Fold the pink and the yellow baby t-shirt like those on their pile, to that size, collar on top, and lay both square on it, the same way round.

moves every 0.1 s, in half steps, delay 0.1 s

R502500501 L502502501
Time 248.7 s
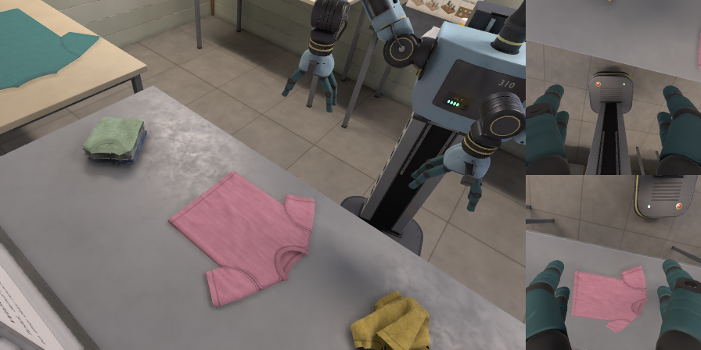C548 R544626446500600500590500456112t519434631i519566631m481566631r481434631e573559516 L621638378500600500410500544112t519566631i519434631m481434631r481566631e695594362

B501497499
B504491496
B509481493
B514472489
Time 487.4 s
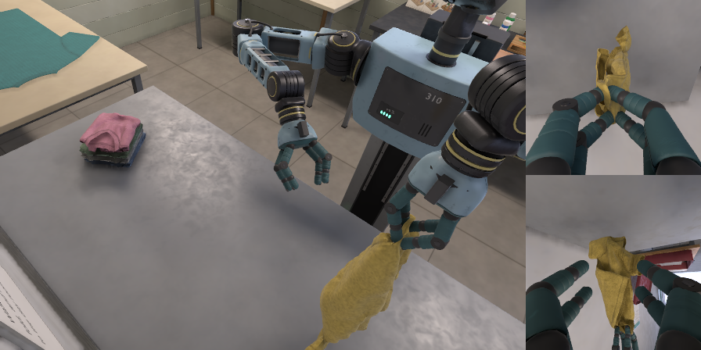C548 R537632372526558423595500532055t519464631i519535631m481536631r481465631e499609487 L563595319487599489568501427000t519498628i519490633m481496631r481509630e639574333

hold
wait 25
R504500498500502500500t500505500i500495500m500495500r500505500 L502500501500496500500
R507498495498504499500 L500500503
R509496489498506499500t500505500i500495500m500495500 L496502505500492500500
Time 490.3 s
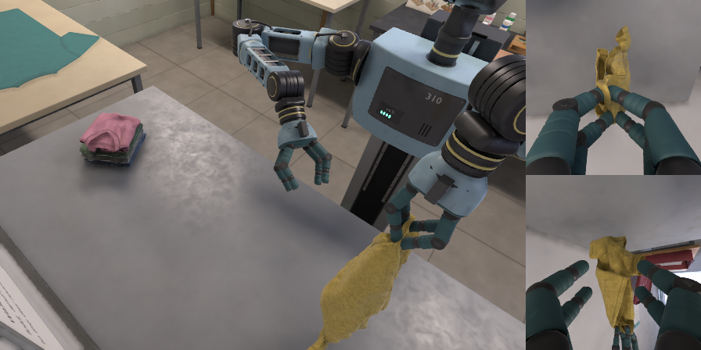C548 R537632372526558423595500532054t519465631i519535631m481535631r481465631e499609487 L563595319487599489568501427000t519498628i519490633m481496631r481509630e639574333

R510492482498510499500t500504499i500494499m500494499r500506499 L492502509502488501500
R512490476497514500500t500518495i500473492m500473492r500527492 L490502512500484503500
R514486470497516500500t500507498i500489498m500489498r500511498 L487500513499480502500
R516484464497520500500t500497501i500505501m500504501r500495501e489500444 L485500516499478502500
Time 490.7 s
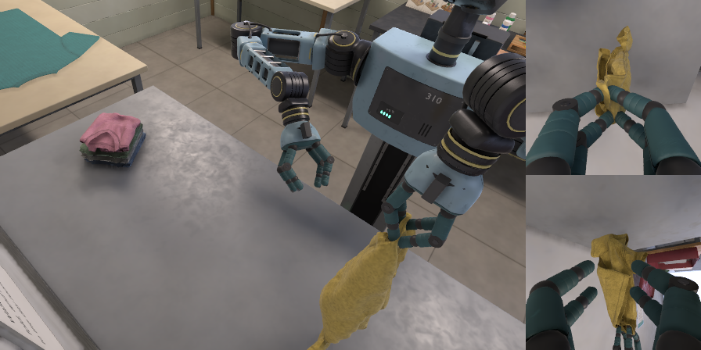C548 R538631370523557421596500528034t519474630i519524630m481525630r481476630e498610484 L562595320487599489572501431000t519498628i519490633m481496631r481509630e638573333

R517482460497522500500 L483500517500474500500e480486515
R520480457496524499500r500489503 L481500520500472500500e481478518
R521478455494524501500i500505501m500505501 L479500519500472500500e482474522
R522478454494526501500 L479500519500472500500e480476522
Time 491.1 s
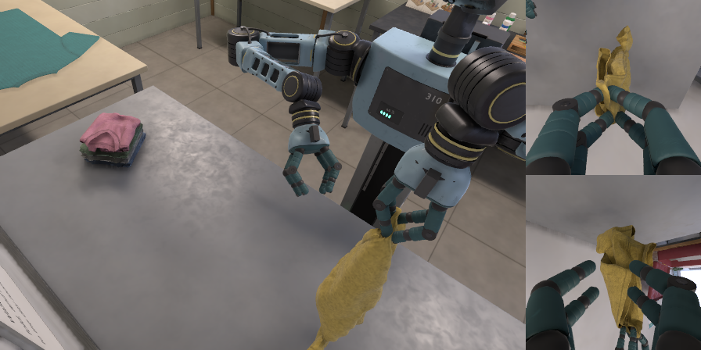C548 R540628364515556419598500518040t519472631i519527630m481527630r481473630e496610475 L559595322489599487580501440000t519498628i519490633m481496631r481509630e635572335

R522478454494526501500 L479500519500470500500
R521478452496526499500 L479500519499470502500
R519480454496524499500 L481502520499472502500e478486521
R520480457496522499500 L482502519499474502500e480484522
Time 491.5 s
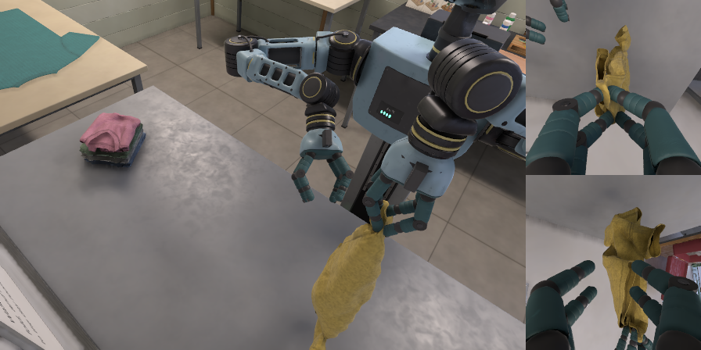C548 R543625357504554416600500505042t519471631i519529631m481529631r481471631e496611463 L556595325491599485588501453000t519498628i519490633m481496631r481509630e632568338

R519482461496520499500 L485500519502476501500e481482523
R516484467496518499500 L486500514502478501500
R514486473496516499500 L489500514500482500500
R512490479497512500500 L491500511500486500500
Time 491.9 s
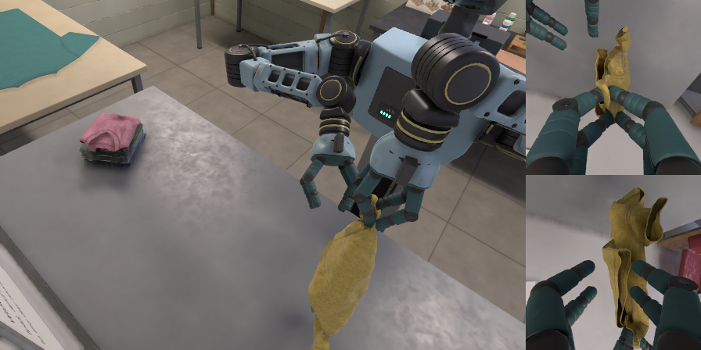C548 R545622350495553415600500494042t519471631i519529631m481529631r481471631e498611451 L553595327493599485593501465000t519498628i519490633m481496631r481508630e629566341

R510492485497508500500 L494500508499490502500
R506496492499506502500
hold
L502502501500498500500
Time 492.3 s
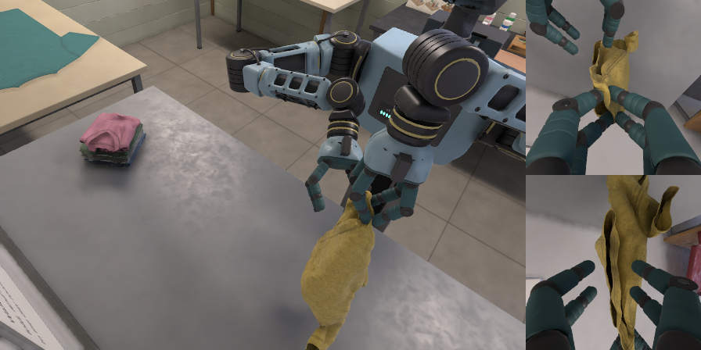C548 R546620347490552415599499488042t519471631i519529631m481529631r481471631e499611446 L551595328494599484596501470000t519498628i519490633m481496631r481508630e627566343

R502502501
hold
hold
hold
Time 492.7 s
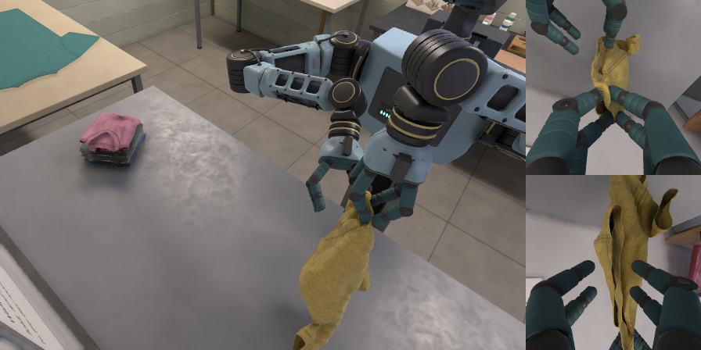C548 R546620347489552415599500487042t519471631i519529631m481529631r481471631e499611445 L551595328494599484596501471000t519498628i519490633m481496631r481508630e627566343

hold
hold
hold
hold
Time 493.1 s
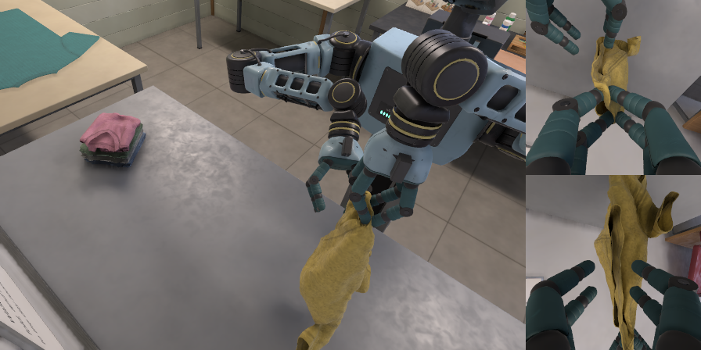C548 R546620347489552415599500487042t519471631i519529631m481529631r481471631e499611445 L551595328494599484596501471000t519498628i519490633m481496631r481508630e627566343

hold
hold
hold
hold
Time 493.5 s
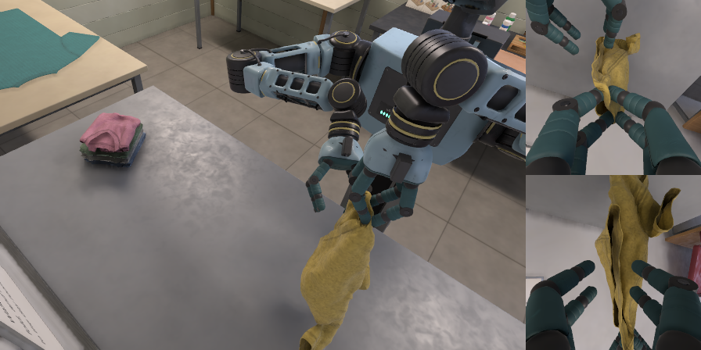C548 R546620347489552415599500487042t519471631i519529631m481529631r481471631e499611445 L551595328494599484596501471000t519498628i519490633m481496631r481508630e627566343

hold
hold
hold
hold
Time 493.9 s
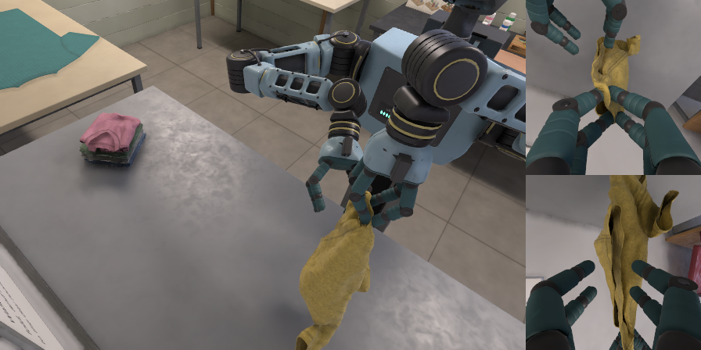C548 R546620347489552415599500487042t519471631i519529631m481529631r481471631e499611445 L551595328494599484596501471000t519498628i519490633m481496631r481508630e627566343

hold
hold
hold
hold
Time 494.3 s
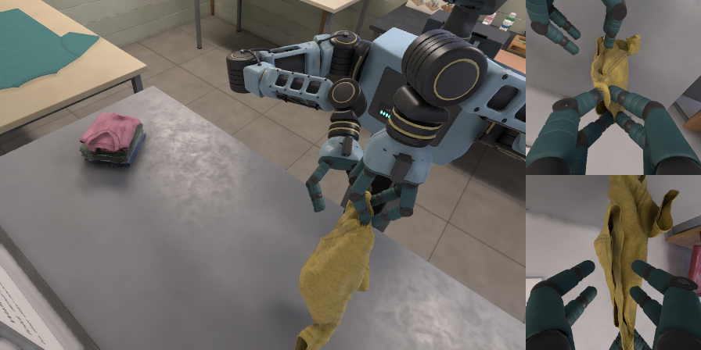C548 R546620347489552415599500487042t519471631i519529631m481529631r481471631e499611445 L551595328494599484596501471000t519498628i519490633m481496631r481508630e627566343

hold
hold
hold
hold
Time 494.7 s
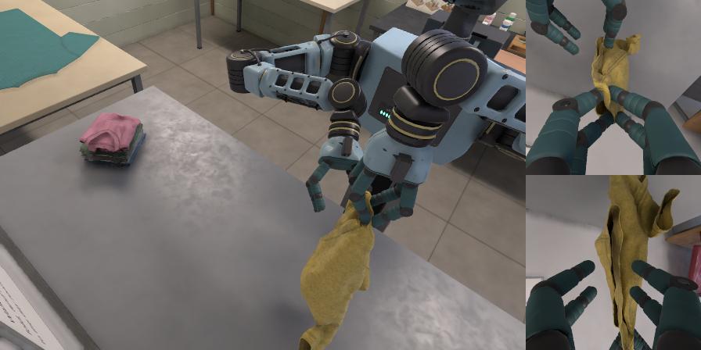C548 R546620347489552415599500487042t519471631i519529631m481529631r481471631e499611445 L551595328494599484596501471000t519498628i519490633m481496631r481508630e627566343

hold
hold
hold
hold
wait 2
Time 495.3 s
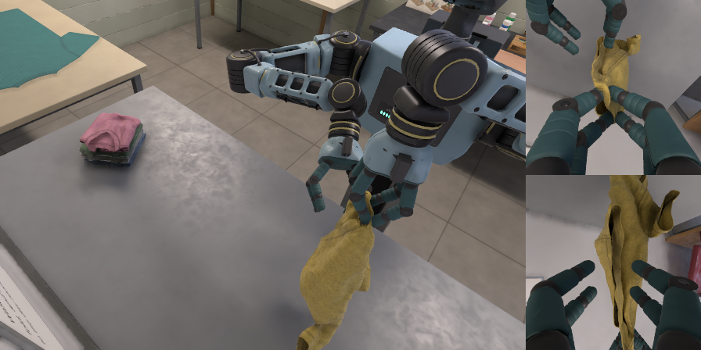C548 R546620347489552415599500487042t519471631i519529631m481529631r481471631e499611445 L551595328494599484596501471000t519498628i519490633m481496631r481508630e627566343

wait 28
R502506501499498502500
R502512504500498503500
R502524504502496507500
R501534506501494511500
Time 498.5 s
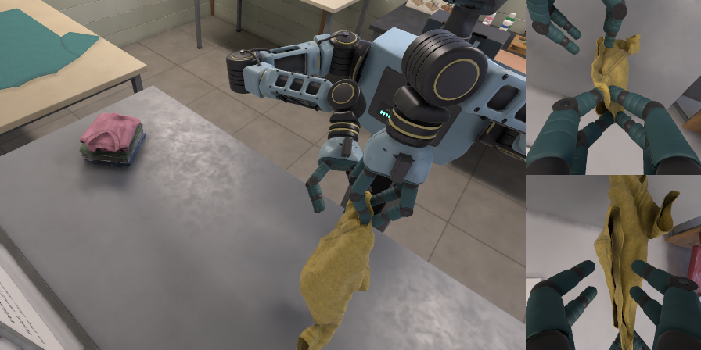C548 R547621347490551415599501488042t519471631i519529631m481529631r481471631e499611445 L551595328494599484596501471000t519498628i519490633m481496631r481508630e627566343

R501544506501492514500
R501548508500490516500
R501550508501490514500
R502548510501490514500
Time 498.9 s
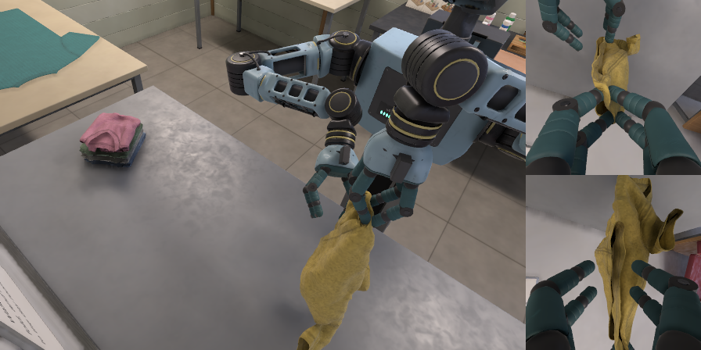C548 R546627348490551415599507492042t519471631i519529631m481529631r481471631e499613447 L551595328494599484596501471000t519498628i519490633m481496631r481508630e627566343

R502540507503492513500
R501530506502494510500e498502509
R502518504
R500510503500498503500
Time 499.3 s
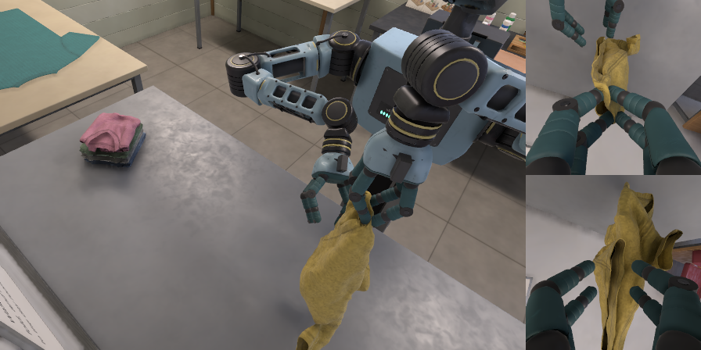C548 R546633349490551415599514497042t519471631i519529631m481529631r481471631e499616449 L551595328494599484596501471000t519498628i519490633m481496631r481508630e627566343

hold
R502502501
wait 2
R503504497
R500508490
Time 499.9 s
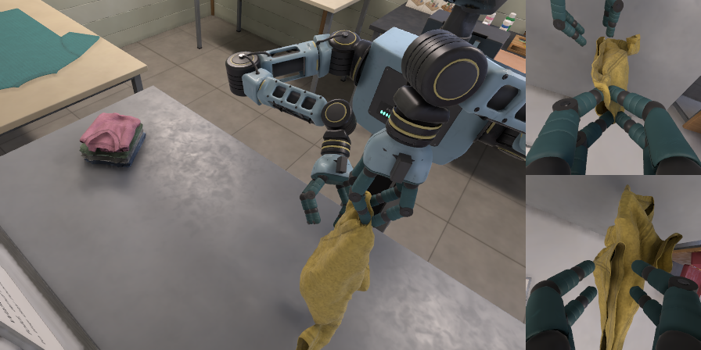C548 R546634349490551415599514497042t519471631i519529631m481529631r481471631e499615450 L551595328494599484596501471000t519498628i519490633m481496631r481508630e627565343

R500514482
R497518472
R495522465
R496524461
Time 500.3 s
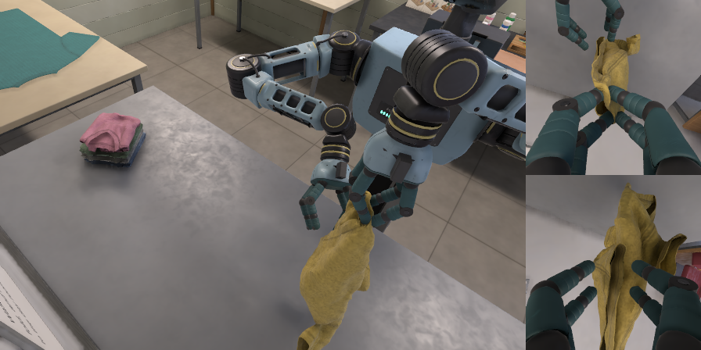C548 R546635346490551415599514497042t519471631i519529631m481529631r481471631e499616448 L551595328494599484596501471000t519498628i519490633m481496631r481508630e627565343

R496524461
R495524462
R497518469
R499514476
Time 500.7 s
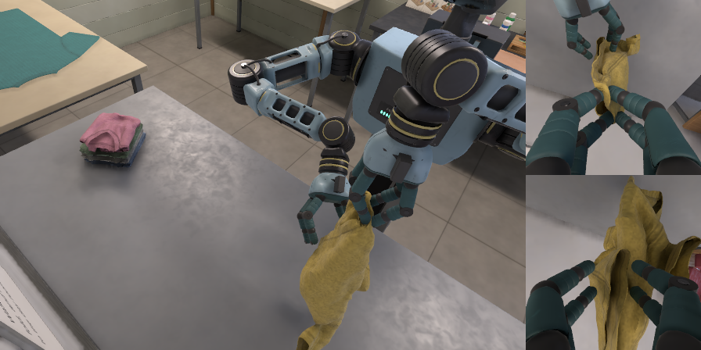C548 R545639339490551415599514497042t519471631i519529631m481529631r481471631e501618444 L551595328494599484596501471000t519498628i519490633m481496631r481508630e627565343

R500510487502500501500
hold
R501504498
hold
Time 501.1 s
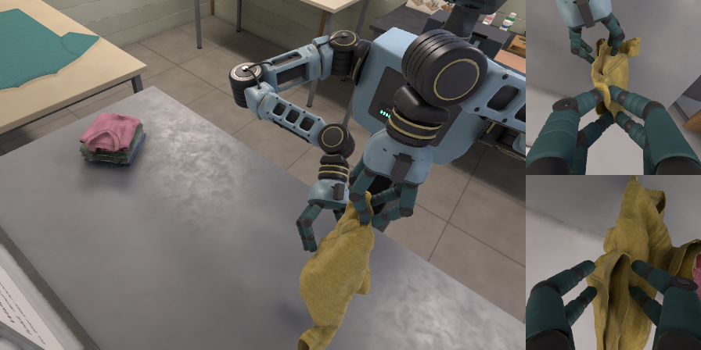C548 R545640337490552415599515497042t519471631i519529631m481529631r481471631e502619442 L551595328494599484596501471000t519498628i519490633m481496631r481508630e627565343

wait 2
Rt500504500i500496500m500496500r500505500
Ri500495500
Rt500504500m500495500r500505500
Rt500504500i500495500m500495500r500505500
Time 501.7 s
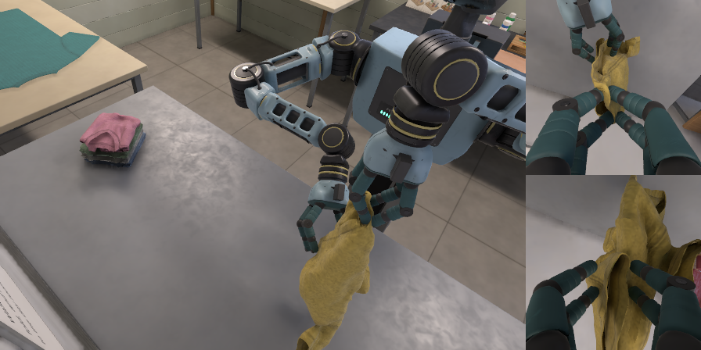C548 R545640337490552415599515497035t519474631i519526631m481526631r481474631e502619442 L551595328494599484596501471000t519498628i519490633m481496631r481508630e627565343

Rt500504500i500496500m500496500r500505500
Rt500504500i500496500m500496500r500505500
Rt500504500i500496500m500496500r500505500
Rt500504500i500496500m500496500r500505500
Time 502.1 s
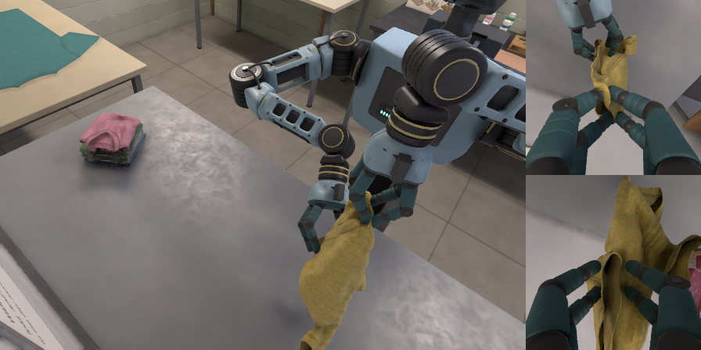C548 R545640337490552415599515497026t519479631i519521631m481521631r481480631e502619442 L551595328494599484596501471000t519498628i519490633m481496631r481508630e627565343

Rt500504500i500496500m500496500r500505500
Rt500504500i500496500m500496500r500505500
Rt500504500i500496500m500496500r500505500
Rt500504500i500496500m500496500r500505500
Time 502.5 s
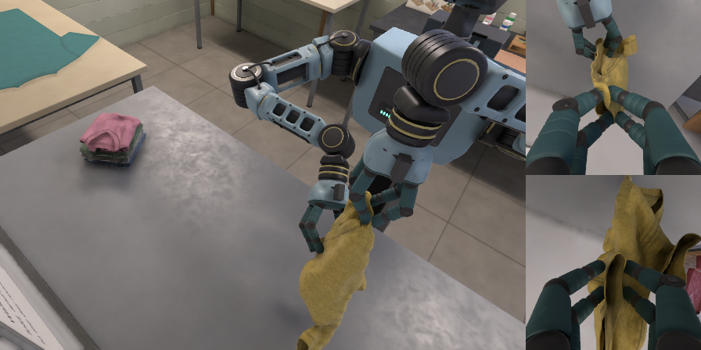C548 R545640337490552415599515497017t519484631i519517631m481517631r481485631e502619442 L551595328494599484596501471000t519498628i519490633m481496631r481508630e627565343

Rt500504500i500496500m500496500r500505500
Rt500504500i500496500m500496500r500505500
Rt500504500i500496500m500496500r500505500
Rt500504500i500501500m500501500r500506499
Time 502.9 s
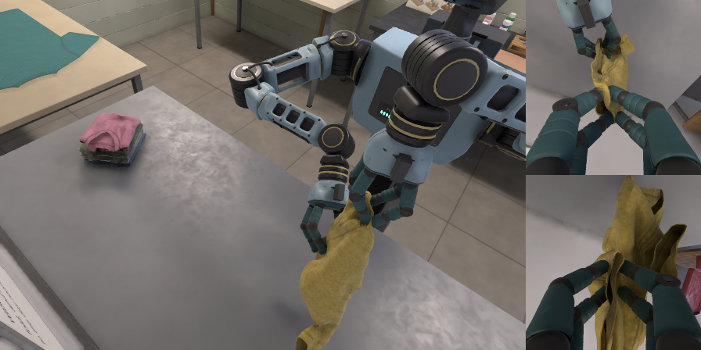C548 R545640337490552415599515497007t519489631i519512631m481512631r481491631e502619442 L551595328494599484596501471000t519498628i519490633m481496631r481508630e627565343

Rt500504500r500506499
Rt500504500r500506499
Rt500504500r500505500
Rt500504500r500505500
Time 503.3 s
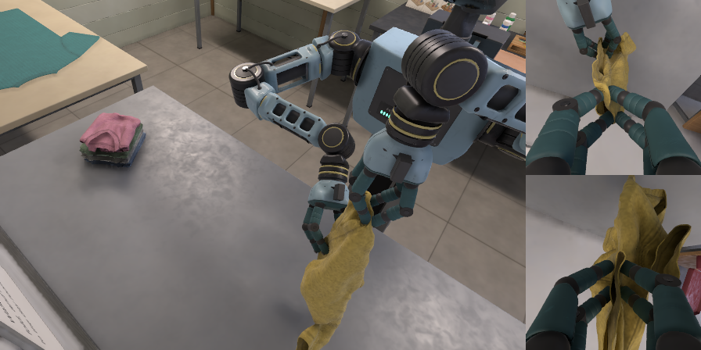C548 R545640337490552415599515497004t519494631i519513631m481514631r481495631e502619442 L551595328494599484596501471000t519498628i519490633m481496631r481508630e627565343

Rt500504500
Rt500505500m500499500
Rt500513493i500478490m500477490r500523486
Rt500527480i500458470m500457469r500541463
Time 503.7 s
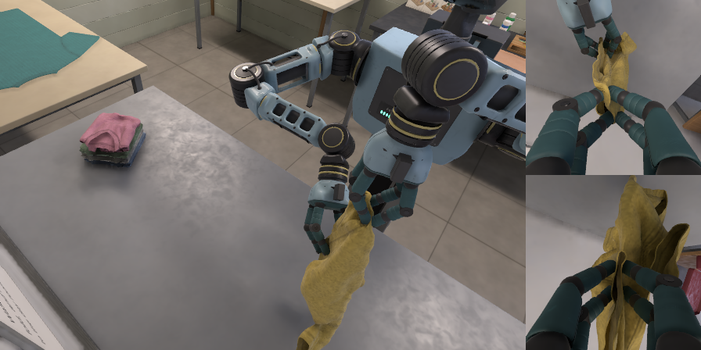C548 R545640337490552415599515497001t519498631i519515631m481516631r481498632e502619442 L551595328494599484596501471000t519498628i519490633m481496631r481508630e627565343

Rt500536465i500448446m500447445r500548438
hold
Rm500448446
hold
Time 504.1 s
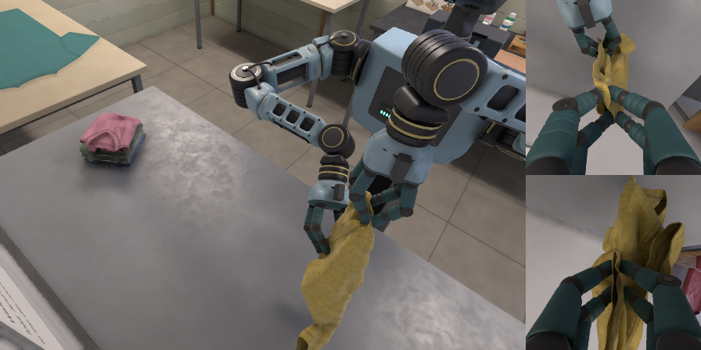C548 R545640337490552415599515497000t519498631i519513631m481514631r481498632e502619442 L551595328494599484596501471000t519498628i519490633m481496631r481508630e627565343

Ri500449447
hold
hold
hold
hold
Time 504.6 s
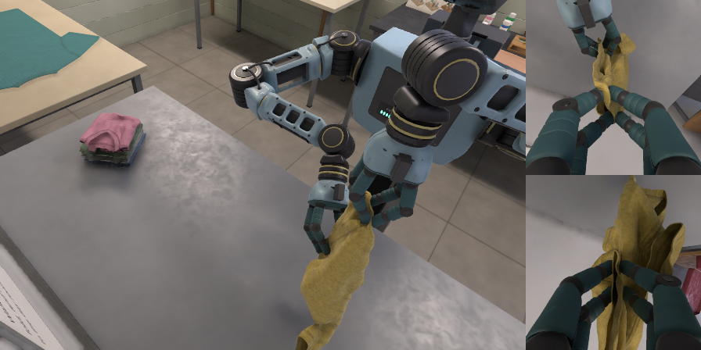C548 R545640337490552415599515497000t519497631i519513631m481514631r481498632e502619442 L551595328494599484596501471000t519498628i519490633m481496631r481508630e627565343

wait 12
R499498504502498501500 L503500503500504500500
R494496508504496501500e494484508 L503500503500510500500
R487492513507494503500e490474512 L503500503500518497500
R482490516512492504500 L504500501500524497500
R478488518515490504500 L503502500500528497500
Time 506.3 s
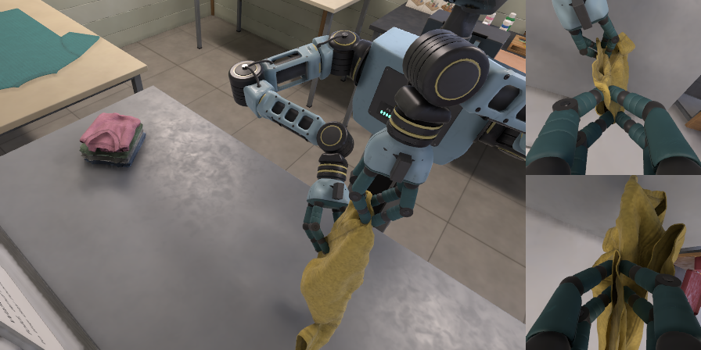C548 R544640338491553416599516499000t519497631i519513631m481514631r481498632e501617443 L551595328494599484594501467000t519498628i519490633m481496631r481508630e627566342

R476484520516488505500 L503502500500532497500
R476484520517488504500 L503502500500534497500
R476482520518486507500 L504500501501534496500
R478482518519488505500 L504500501501534496500
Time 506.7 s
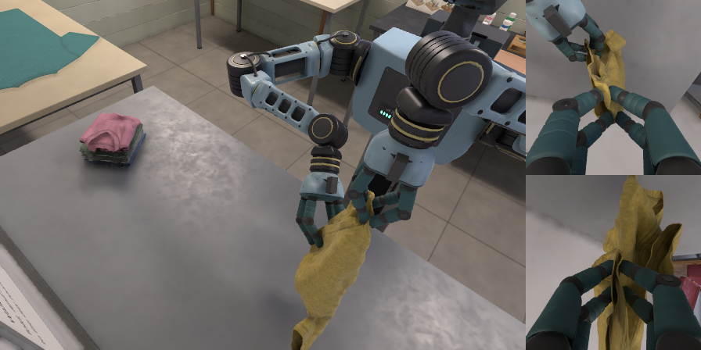C548 R541638340494560420598518506000t519497631i519513631m481514631r481498632e499613446 L552595328493599485588499453000t519498628i519490633m481496631r481509630e628566342

R478480518516488505500 L504500501501532496500
R483482515515490504500 L503500500501528498500
R487486513510490503500 L502500501501522498500
hold
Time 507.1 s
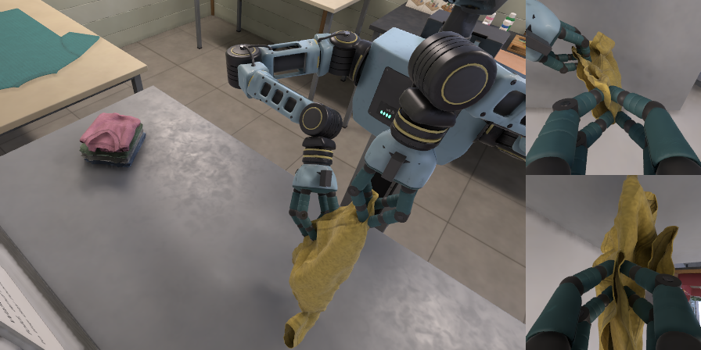C548 R537635343497566425597520514000t519497631i519513631m481514631r481499632e498608448 L552595328493599487579498439000t519498628i519490633m481496631r481509630e628567341

R496496505504496501500 L503502503
L502502501500504500500
hold
hold
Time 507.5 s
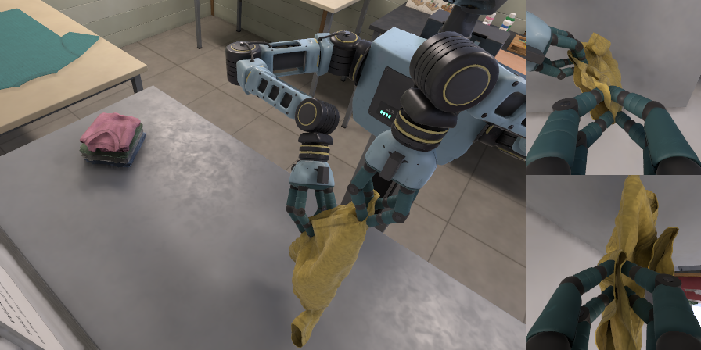C548 R536634344499569427596520517000t519497631i519513631m481514631r481499632e498607449 L552595328492599488575498434000t519499628i519490633m481496631r481509630e628567341

hold
hold
hold
R504504501497502500500 L503502503500496500500
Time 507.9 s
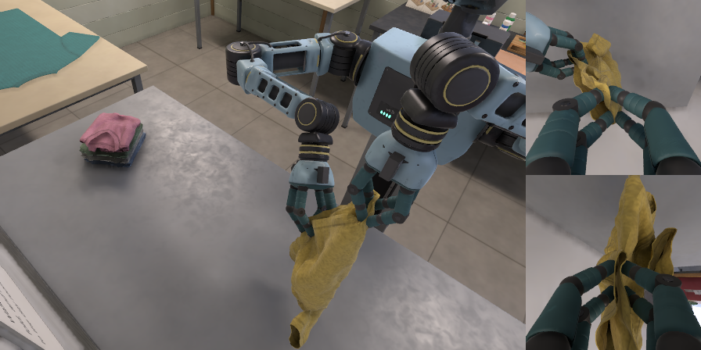C548 R536634344499569428596520518000t519497631i519513631m481514631r481499632e498607449 L552595328492599488575498434000t519498628i519490633m481496631r481509630e628567341

R508506499496504499500 L503502503500492500500
R514510496491506498500 L502500504499484502500
R519514492488510496500 L500500503499478502500
R523518488485512496500 L500500503499472504500
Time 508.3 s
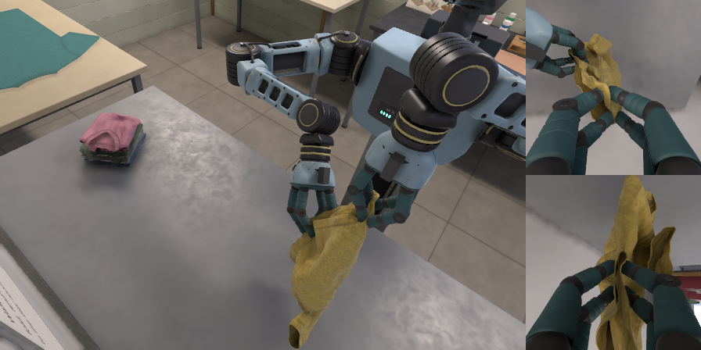C548 R537635343498568426597520516000t519497631i519513631m481514631r481499632e498608448 L552595328493599488577498436000t519498628i519490633m481496631r481509630e628567341

R526520487481514495500e507518485 L500502503499466504500
R529520487479514494500e508522484 L500502503499462504500
R530520486479514494500 L500502503499462504500
R530520488481514495500 L500502503499464504500
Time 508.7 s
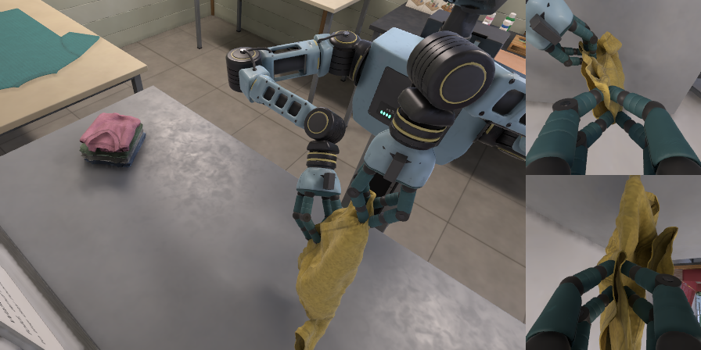C548 R540637341494561421598518508000t519497631i519513631m481514631r481498632e499611447 L552595328493599486586499450000t519498628i519490633m481496631r481509630e628566342

R527518489481514495500 L500500503499466504500
R523514490485512496500 L500500503499472504500
R516510493488508496500 L502500504499480502500
R511506496 L502502504499488502500
